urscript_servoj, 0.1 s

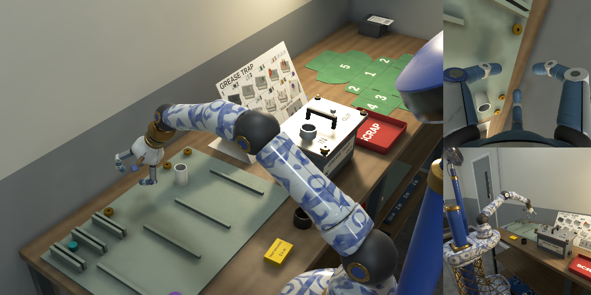R joints -2 50 -12 66 30 39 -12, 767 -16 145, 49 13 -86, 86 -22 45, 58, tips 0 -37 139, 32 18 138, -32 18 138. Torso joints 576. Base. Camera -134 732 1057, 50 -64 -59, -79 -61 -1
servoj([-0.0273, 0.8699, -0.2075, 1.1524, 0.5283, 0.6835, -0.2132])
rq_move(152)
set_thumb([0.000, -0.037, 0.139])
set_index([0.032, 0.018, 0.138])
set_middle([-0.032, 0.018, 0.138])
set_torso([0.576])
set_base([0.000, 0.000, 0.0000])

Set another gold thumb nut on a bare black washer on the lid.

servoj([-0.0573, 0.9923, -0.1970, 1.0370, 0.5531, 0.6215, -0.1537])
rq_move(150)
set_index([0.032, 0.019, 0.139])
set_middle([-0.032, 0.019, 0.138])
set_base([0.000, 0.000, -0.0002])
